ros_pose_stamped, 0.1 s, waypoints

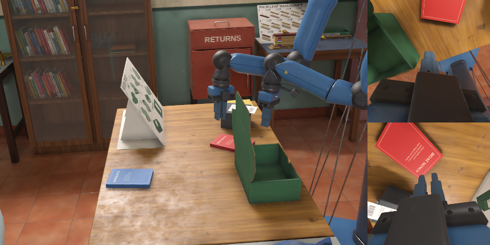R 521 -177 114, 7 7 -100, 98 20 8, 13. L 384 -39 127, 13 6 -99, -71 -69 -14, 0. Base. Camera 936 1335 788, -16 -90 -41, -98 19 -4
right_pose: {position: {x: 0.5206, y: -0.1770, z: 0.1138}, orientation: {x: 0.630, y: 0.775, z: 0.049, w: 0.004}}
right_gripper: {position: 0.0135}
left_pose: {position: {x: 0.3836, y: -0.0392, z: 0.1270}, orientation: {x: -0.918, y: 0.389, z: -0.049, w: 0.055}}
left_gripper: {position: 0.0000}
base: {forward: 0.0000, left: 0.0000, turn_left: 0.000}

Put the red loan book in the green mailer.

right_pose: {position: {x: 0.5286, y: -0.1843, z: 0.1164}, orientation: {x: 0.534, y: 0.843, z: 0.061, w: 0.006}}
right_gripper: {position: 0.0030}
left_pose: {position: {x: 0.3915, y: -0.0509, z: 0.1270}, orientation: {x: -0.920, y: 0.384, z: -0.049, w: 0.056}}
base: {forward: 0.0002, left: -0.0003, turn_left: 0.000}
